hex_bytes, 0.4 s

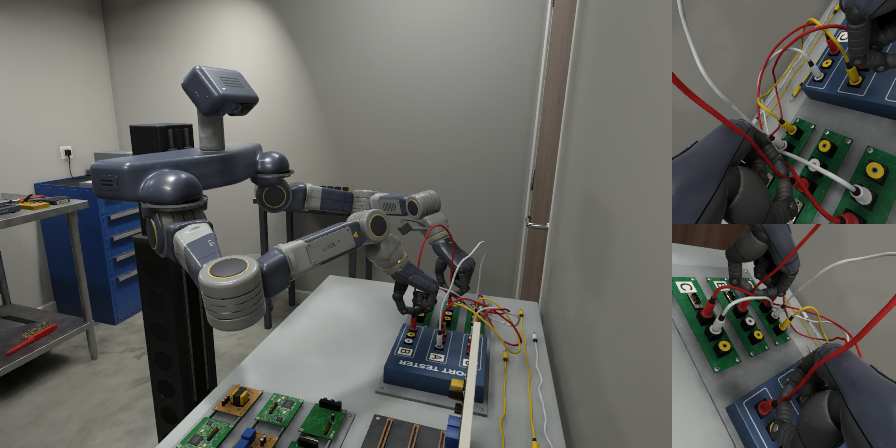R 169 432 856, -1 100 0, 99 1 17, 0, tips 17 39 106, 19 53 109, 7 45 63, -10 43 56, -22 42 51. L 282 445 988, 0 100 0, -65 0 76, 0, tips 17 -38 106, 19 -53 109, 6 -45 63, -11 -43 56, -22 -42 51. Base. Camera 508, 0 26 97, 100 0 0

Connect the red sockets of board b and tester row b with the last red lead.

71C73C6727FF7FE82AE527F976B82A7E78CB81E8007EB87C8027E886F8097E683E71E8C766E8257EA7ABE4D7FD88482A7EB73681380081187880F819860806815841800800800
